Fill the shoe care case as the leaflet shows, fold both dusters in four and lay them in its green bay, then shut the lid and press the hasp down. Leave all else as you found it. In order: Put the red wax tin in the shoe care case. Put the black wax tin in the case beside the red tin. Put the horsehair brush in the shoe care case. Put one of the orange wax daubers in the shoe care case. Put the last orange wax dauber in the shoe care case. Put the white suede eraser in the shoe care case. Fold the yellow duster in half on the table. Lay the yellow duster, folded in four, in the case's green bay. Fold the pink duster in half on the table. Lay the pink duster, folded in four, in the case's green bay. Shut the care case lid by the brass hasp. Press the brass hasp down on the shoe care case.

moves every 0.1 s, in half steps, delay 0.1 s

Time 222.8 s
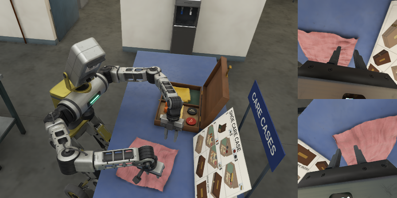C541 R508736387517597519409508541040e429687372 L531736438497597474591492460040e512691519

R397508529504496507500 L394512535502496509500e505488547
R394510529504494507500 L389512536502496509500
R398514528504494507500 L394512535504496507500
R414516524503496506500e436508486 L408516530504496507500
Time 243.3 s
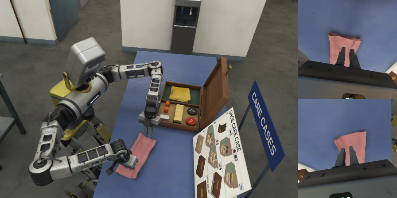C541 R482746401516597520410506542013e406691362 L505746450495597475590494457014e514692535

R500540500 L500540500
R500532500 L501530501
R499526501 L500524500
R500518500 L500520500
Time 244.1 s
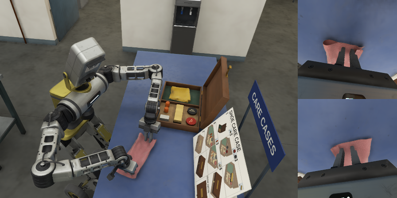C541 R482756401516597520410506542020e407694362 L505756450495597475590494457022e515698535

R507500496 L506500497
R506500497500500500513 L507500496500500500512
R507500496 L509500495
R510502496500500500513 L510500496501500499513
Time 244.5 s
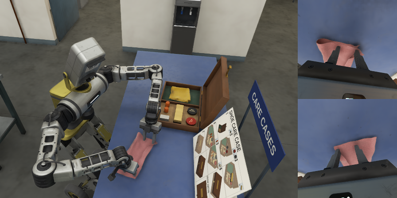C541 R483756400516597520410506542045e407694362 L506756449495597475590494457045e515698535

R510500496 L510500496
R507500496500500500512 L507500496500500500513
R509500495 L507500496
R510500496500500500509 L507500496500500500509
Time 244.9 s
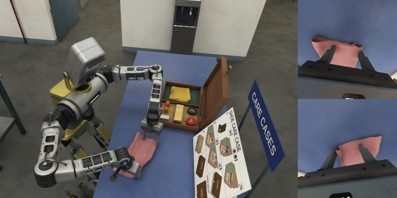C541 R485755399516597520410506542070e409694363 L508755448495597476590494457071e515698534

R509500498 L507500496
R506500497499500499505 L507500496499500499505
R506500497 L506500497
L504500499
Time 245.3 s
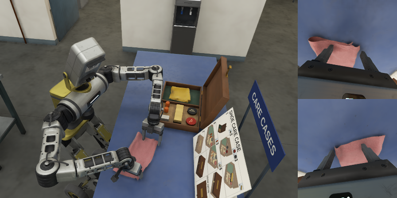C541 R486755398516597520410506542084e410694363 L510755448495597475590494457085e515698533

hold
R501498499500500500460 L501498499500500500460
R503488497500500500460 L501488499500500500460
R506474497501500501473 L504474496501500501460
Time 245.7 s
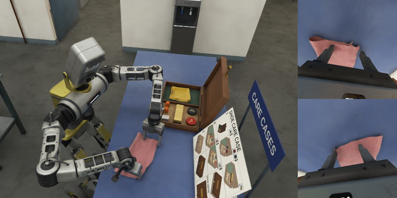C541 R487755398516597520410506542052e411694363 L510755447495597475590494457065e515698533

R517458492503500503500 L519456491501500504500
R530448486504500507500 L530448486504500507500e497478479
R529456487504500507500 L529456487504500507500e495478477
R522468491501500504500e524484511 L520468490501500504500
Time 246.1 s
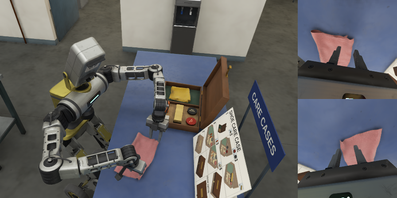C541 R492745396512597522409502542040e414691364 L515745445491597477590498457041e514695530

R510484496e511488506 L510484496
L503494497500500500500
hold
hold
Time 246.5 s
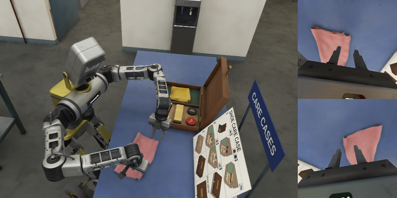C541 R493743395511597522409501542040e417689366 L517742444490597478590500457041e514693528

R500500500501500501500
hold
hold
hold
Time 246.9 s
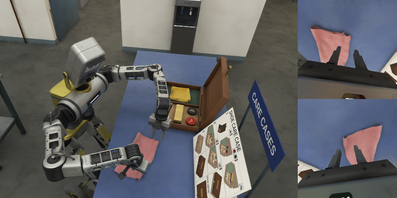C541 R493742395510597523409500542040e417689366 L517742444490597478590499457041e514693528

R501510499500500500494 L500512503500500503494
R503522497501500501500 L500524503501498504500
R504536499501498504500 L501536504503498506500
R504544499501498504500 L501544504503498506500
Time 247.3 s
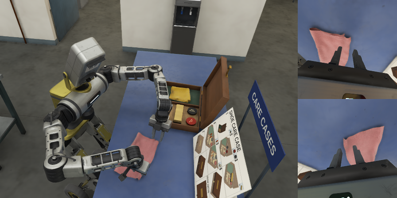C541 R494746395510597523409499542034e418690366 L517746445488597478591502458035e514694528

R503544500501498504500 L503544503
R503536500 L501536501
R501528499 L500528500
R500522500 L499522501
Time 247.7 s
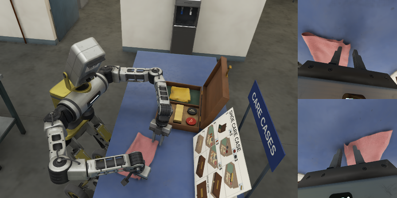C541 R494755395507597524409496541034e421694366 L517755445486597479591504459035e514699528

R500514500 L500512500
R499506501500500500493 L500504500500500500493
R496506501 L497504500
R494506503500500500493 L494506503500500500493
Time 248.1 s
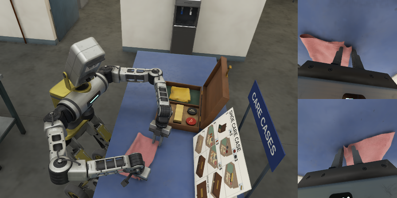C541 R494756395507597524409496541027e421695366 L517756445486597479591504459027e515700528

R493506504e493494498 L493506504
R493506504500500500494 L493506504503500500493
R491506502 L493506504
R491506502501500501495 L494506503500500500495
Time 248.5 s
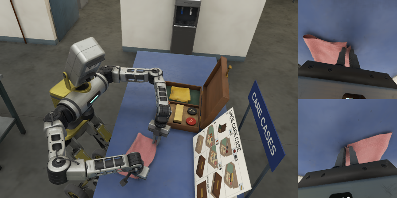C541 R493756396507597524409497541013e420694366 L515756446486597479591504459013e515700529

R491506502 L493506504
R491506502500500500495 L493506504500500500495
R490506504 L493506504
R491506502 L493506504
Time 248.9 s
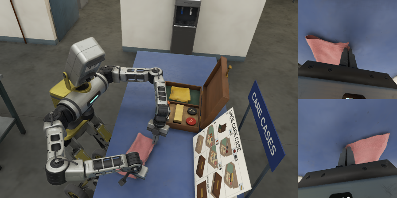C541 R491756396508597524409497541002e418694365 L514756446486597478591504459002e515700530

R494506503
hold
L499506501
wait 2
R494494503 L496494504e500490503
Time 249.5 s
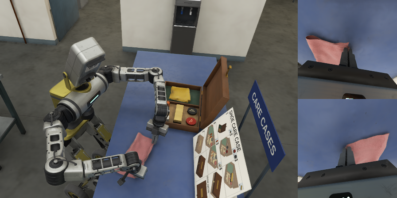C541 R491756397508597524409497541002e417694365 L513756447486597478591504459002e515700530

R490480504499500499500 L491480505500500497500e500482506
R488460505497500494500 L488460505499500496500e498474510
R483448508 L481448509499500496500e497468511
R470444514499500499500 L471442513
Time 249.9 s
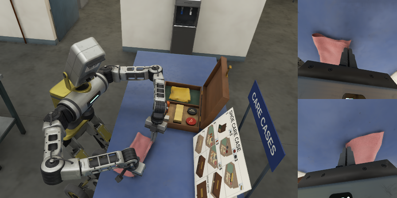C541 R488750398510597523409500541002e415693364 L511750448488597478591502459002e515697532

R459442521 L460442518499500499500
R454442523 L452444522
R448446523500500500500e462478497 L449446524
R441456527e456482497 L445454526
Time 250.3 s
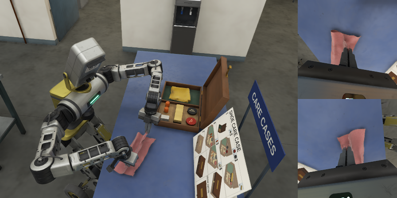C541 R479737402511597522409501541002e408689363 L502738452490597477591500459002e514690536

R436468531 L439466528
R433478531501502501500 L436478531500502500500
R436484531 L438484530
R449490524 L452490522501502501500
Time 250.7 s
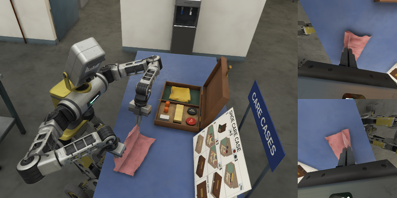C541 R465731409511597522409501542002e398687362 L488731459490597477591500458002e512685540

R467496514 L470494514
R484498506500502500500 L485498508e497490503
hold
L500500500
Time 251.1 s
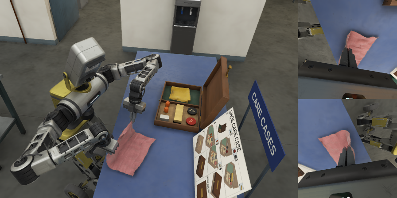C541 R459730411511597522410501543002e392688362 L482729461489597478591500458002e512683541

hold
hold
hold
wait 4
R509502498501498501500 L509502495499502499500
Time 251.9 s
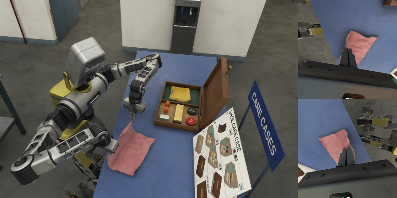C541 R459730411511597522410501543002e392688362 L482729461489597478591501458002e512683542

R523504493 L522506488
R540510485 L539512481
R551516478500502500500 L554516476
R552526477e532496503 L558524474499502499500
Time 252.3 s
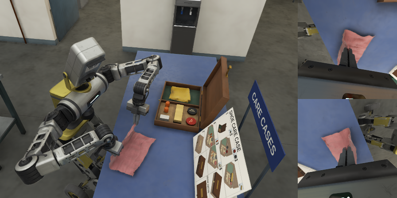C541 R465731409510597523409499542002e396688362 L489731458489597478590500457002e512684540

R551534478499502499500 L555534477
R546542480499502499500 L548542478
R539548481 L543546479500502500500
R535548482 L538548482e503520486
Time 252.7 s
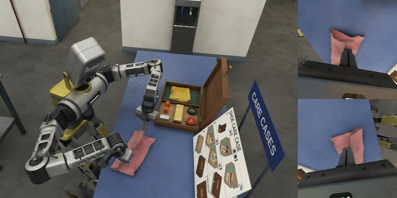C541 R477741404510597522410499544002e405689363 L501740452489597477589500455002e514691537

R530546486499502499500 L530546486
R519544491 L520544490
R512540495 L513542494
R506534497 L507532496
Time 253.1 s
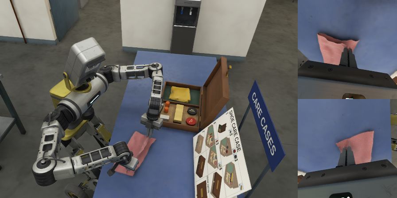C541 R481749402511597522410500544002e408692363 L506749450489597478589500455002e514695535

R503526497500500500515 L504524499500500500515
R501514499e500498500 L500514500
hold
L500500500
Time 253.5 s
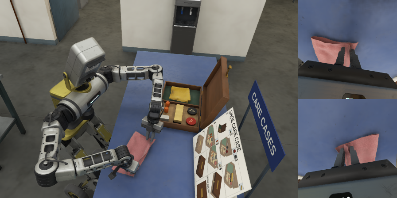C541 R482754401511597522410500544017e410693363 L507754450489597478589500455017e515698534

hold
hold
R500500500500500500507 L501500499500500500507
R507500496 L509500495
R517498492 L516498491
